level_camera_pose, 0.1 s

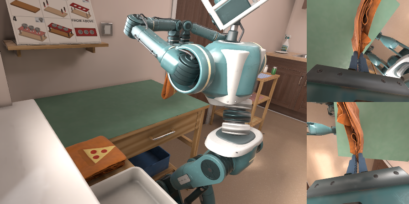R 195 243 1257, 0 100 -1, -84 0 54, 7. L 117 243 1134, -1 100 0, 84 0 -55, 5. Base. Camera 516, 3 39 92, 100 -7 0
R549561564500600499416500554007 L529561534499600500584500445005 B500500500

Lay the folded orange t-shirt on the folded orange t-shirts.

R549560563500600499416500554005 L529560533499600500584501445004 B473514500
